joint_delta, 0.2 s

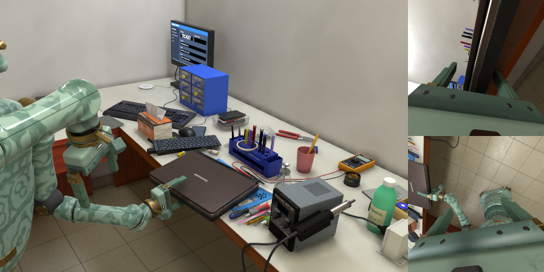R joints 134 15 -92 98 -90 97 -124, 438 29 315, 2 19 -98, -4 -98 -19, 110. L joints 4 4 9 97 69 56 -6, 482 484 19, 56 82 13, 7 11 -99, 85. Torso joints 214. Camera 838 -582 766, -24 87 -43, 96 27 2

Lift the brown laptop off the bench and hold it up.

L505505504497511494498500
